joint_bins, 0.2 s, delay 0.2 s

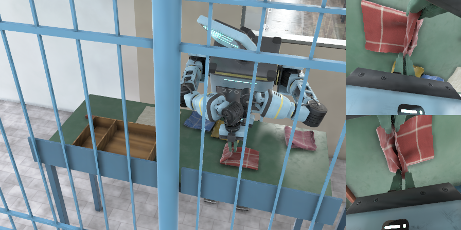R joints 121 2 -75 62 87 -100 -120, 577 30 96, -5 10 -99, 0 100 10, 9. L joints 120 23 -76 107 86 -95 84, 478 32 96, 12 -13 -98, 0 -99 13, 4. Torso joints 342. Base. Camera 1865 113 1170, -79 -22 -58, -27 96 0

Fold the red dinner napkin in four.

126 119 127 119 124 133 127 10 121 142 130 136 127 134 122 14 128 128 128 128
